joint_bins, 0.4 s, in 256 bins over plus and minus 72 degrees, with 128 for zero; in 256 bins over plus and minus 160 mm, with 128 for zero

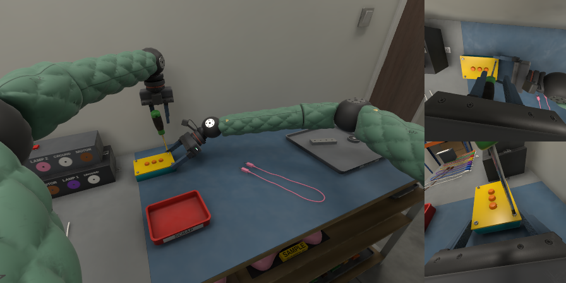R joints 91 35 -99 86 -38 34 -60, 912 23 32, 14 87 -47, 99 -16 0, 100. L joints 112 15 -107 64 113 -89 27, 956 22 183, -1 0 -100, -32 -95 0, 36. Torso joints 456. Base. Camera 267 210 487, 74 -44 -51, -53 -85 -4

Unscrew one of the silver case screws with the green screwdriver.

128 128 128 128 128 128 128 203 128 129 128 128 128 128 127 138 128 128 128 128
